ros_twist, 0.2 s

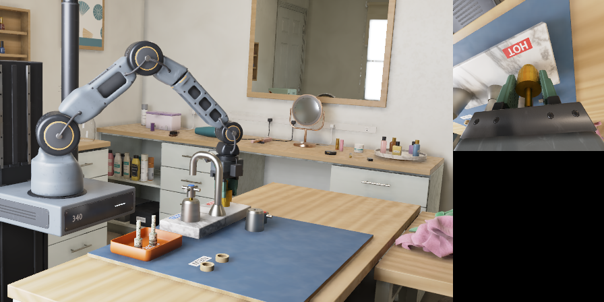R 387 377 86, 0 0 -100, 23 97 0, 39. Base. Camera 1169 -1075 470, -47 87 -15, 87 48 5

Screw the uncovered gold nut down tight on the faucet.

twist: {linear: {x: 0.000, y: -0.002, z: -0.001}, angular: {x: 0.03, y: 0.01, z: -2.09}}
gripper: {position: 0.000}
cmd_vel: {linear: {x: 0.000, y: 0.000}, angular: {z: 0.00}}
